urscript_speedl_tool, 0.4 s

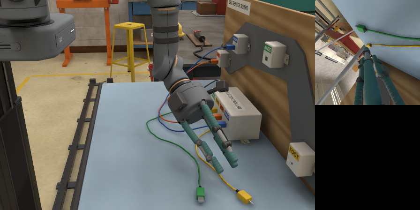R 154 399 593, 43 51 -75, -25 86 44, 32. Base. Camera 460, 0 40 91, 100 0 0

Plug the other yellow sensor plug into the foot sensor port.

speedl(in_tool([0.005, 0.018, 0.030, 0.00, 0.06, 0.03]), a=5)
rq_move(191)
set_base([0.000, 0.000, 0.000])
